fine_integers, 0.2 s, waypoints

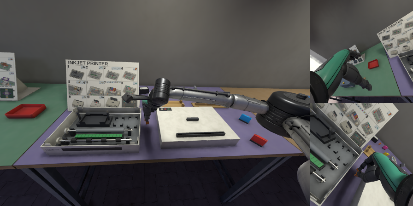R 546 -141 91, 1 3 -100, 100 -7 1, 0, tips 16 39 124, 17 55 125, 7 44 65, -9 41 58, -21 40 52. L 531 395 375, 34 1 -94, -94 -1 -34, 96, tips 15 12 123, 21 -106 124, 4 -106 125, -13 -107 122, -28 -104 102. Base. Camera 169 -31 440, 78 -30 -56, -32 -94 6
54642,-14088,9130,-22833,-21369,-396,0,1554,3882,12370,1682,5499,12515,653,4389,6463,-945,4086,5788,-2117,4049,5241,53115,39468,37453,-20434,20161,-3506,9600,1508,1201,12308,2107,-10569,12422,399,-10624,12529,-1252,-10687,12156,-2814,-10441,10220,0,0,0

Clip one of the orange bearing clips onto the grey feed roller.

54479,-9922,10397,-24017,-20059,-391,0,1651,4796,12056,1821,4538,12175,651,4435,6308,-952,4102,5767,-2091,4049,5227,53166,39500,37405,-20438,20168,-3508,9600,1508,1201,12308,2107,-10569,12422,399,-10624,12529,-1252,-10687,12156,-2814,-10441,10220,-5,5,-1
